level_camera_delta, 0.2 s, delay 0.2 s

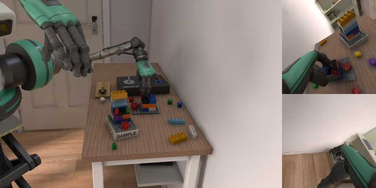R -148 151 462, 0 100 0, 85 0 -53, 96, tips 15 -12 123, 21 106 124, 4 106 125, -13 107 122, -28 104 102. L 26 450 995, 2 100 -4, -40 4 92, 20, tips 14 -30 124, 24 -66 125, 6 -65 125, -10 -42 57, -22 -40 52. Base. Camera 537, 2 43 90, 100 -4 0

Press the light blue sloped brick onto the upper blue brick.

R500500500 L531476471500472500545t501525500i500476500m500476500r500502508l501501507 B500500500
